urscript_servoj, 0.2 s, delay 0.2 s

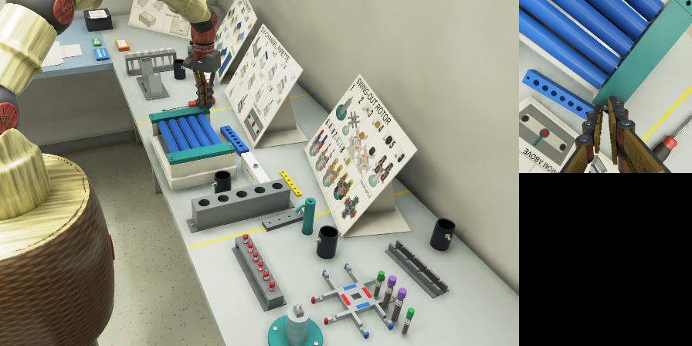R joints -45 55 20 51 0 53 4, 583 547 124, 0 0 -100, -65 76 0, 8. Torso joints 338. Base. Camera 205 -851 886, 31 75 -59, 93 -36 3
servoj([-0.7811, 0.9578, 0.3445, 0.8974, -0.0054, 0.9318, 0.0767])
rq_move(240)
set_torso([0.338])
set_base([0.000, 0.000, 0.0000])

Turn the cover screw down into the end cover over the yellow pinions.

servoj([-0.7754, 0.9438, 0.3532, 0.9115, -0.0081, 0.9186, 1.0785])
rq_move(245)
set_base([0.000, 0.000, 0.0001])
